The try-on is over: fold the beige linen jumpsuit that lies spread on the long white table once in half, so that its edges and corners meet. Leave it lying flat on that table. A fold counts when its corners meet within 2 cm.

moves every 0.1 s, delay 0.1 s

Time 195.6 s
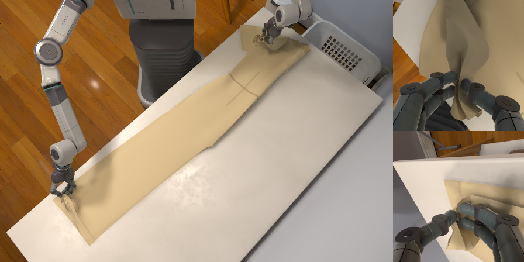C572 R357825287476574437566560545003t500490643i512509644m488510645e360748414 L590799466489596526508527404002t500510645i512491646m488491646e587705538

R505495498499500498500 L518466474499487496500t500491497i500506498m500506498
R505494498499500498500 L517467474499486496500t500491496
R504495499498501498500 L516468475497487496500i500507497
R504495499498501498500 L516469475496488496500m500507497
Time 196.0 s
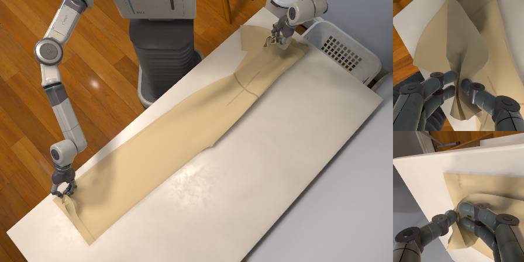C572 R359823285478574436568558544003t500490643i512509644m488510645e360747414 L598784455489597522528524407003t500511645i512490647m488491646e590704532

R504496499498501498500 L515469475495488495500e509502487
R503496500 L515471475495489495500e510503487
R502497500499500498500 L516477475495489495500
R501497500498500498500 L516484476495489496500
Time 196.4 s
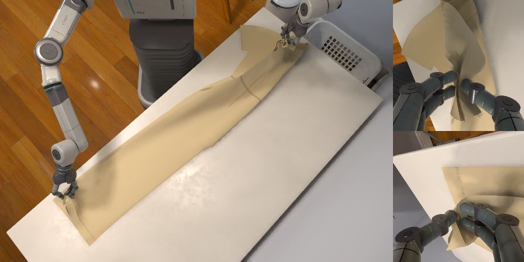C572 R361822284479573435570558541003t500490643i512509644m488510645e361747413 L605772443492599514546516412003t500511645i512490647m488491646e594704528

R500499501499501499500 L518492476495491496500
R499499502500501499500 L519497477495494496500
R499498502501500499500 L514502485496497497500
R498498502 L507505495497500498500
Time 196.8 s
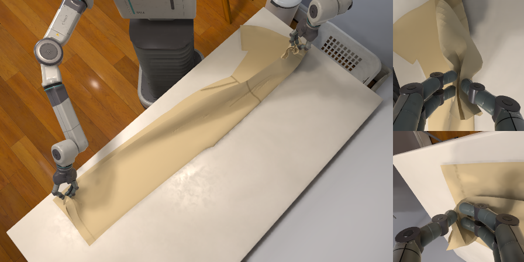C572 R362821284479573434572557540003t500490643i512509644m488510645e360747414 L612768432496600506557507418003t500511645i512490647m488491646e597704521

R498498502501500500500 L500510507498504499500
R497499502502500500500 L496515514500507500500
R497500503 L492518519502509501500t500489495i500509496m500507497
R496501503501499501500 L490520520502512502500t500490496i500508497
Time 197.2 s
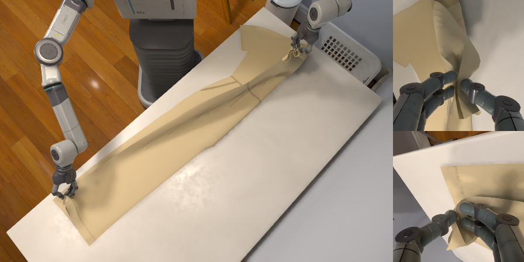C572 R361821284480574436572555542003t500490643i512509644m488510645e361747413 L614773433497600504554505416003t500511645i512490647m488491646e597705523

R495503504501499502500 L487521523503513503500t500489495
R495503504501499503500 L483522527503514504500t500487494i500510496m500509496e495504511
R494503505501499503500 L480523529504514504500t500485493i500512495m500510496e494504513
R494503505500499503500 L479523528503514504500t500483492i500513494m500512495
